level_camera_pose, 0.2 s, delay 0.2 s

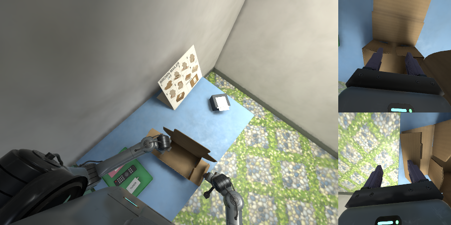R 263 912 -100, 4 100 -3, -83 6 56, 68. L -29 887 97, 1 100 1, 56 -1 83, 63. Base. Camera 1775, 0 93 36, 100 0 0
R566728225504600497417506556068 L493722274501600501556499583063 B500500500

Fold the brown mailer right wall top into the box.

R566730224503600498417503556068 L492726273499600500556501583066
